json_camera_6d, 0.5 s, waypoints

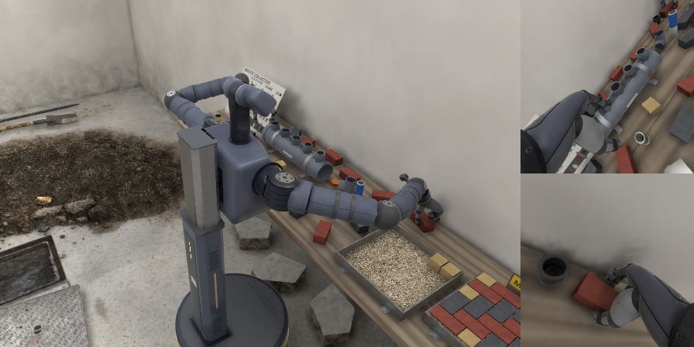R 671 189 1629, -2 83 56, 96 -14 24, 51, tips 15 14 125, 23 80 126, 6 80 126, -9 40 66, -21 40 59. L 16 -255 1906, -2 83 56, -98 10 -17, 54, tips 15 -13 125, 24 -81 126, 6 -81 125, -10 -40 66, -22 -39 59. Base. Camera 1875, 2 -83 -56
{"right": {"position": [0.671, 0.189, 1.629], "rotation": [-0.276, -0.544, 0.793, 0.961, -0.141, 0.238], "gripper": 0.051, "thumb": [0.015, 0.014, 0.125], "index": [0.023, 0.080, 0.126], "middle": [0.006, 0.080, 0.126], "ring": [-0.009, 0.040, 0.066], "little": [-0.021, 0.040, 0.059]}, "left": {"position": [0.016, -0.255, 1.906], "rotation": [0.195, 0.557, -0.808, -0.981, 0.096, -0.171], "gripper": 0.054, "thumb": [0.015, -0.013, 0.125], "index": [0.024, -0.081, 0.126], "middle": [0.006, -0.081, 0.125], "ring": [-0.010, -0.040, 0.066], "little": [-0.022, -0.039, 0.059]}, "base": [0.000, 0.000, 0.000]}

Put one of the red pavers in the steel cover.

{"right": {"position": [0.671, 0.192, 1.631], "rotation": [-0.284, -0.546, 0.788, 0.959, -0.153, 0.239], "gripper": 0.028, "thumb": [0.018, 0.048, 0.115], "index": [0.022, 0.061, 0.122], "middle": [0.005, 0.061, 0.121], "ring": [-0.009, 0.040, 0.063], "little": [-0.021, 0.040, 0.057]}, "left": {"position": [0.016, -0.255, 1.906], "rotation": [0.195, 0.557, -0.808, -0.981, 0.096, -0.170], "gripper": 0.053, "thumb": [0.015, -0.013, 0.125], "index": [0.024, -0.081, 0.126], "middle": [0.007, -0.082, 0.125], "ring": [-0.010, -0.040, 0.066], "little": [-0.022, -0.040, 0.058]}, "base": [0.000, 0.000, 0.001]}
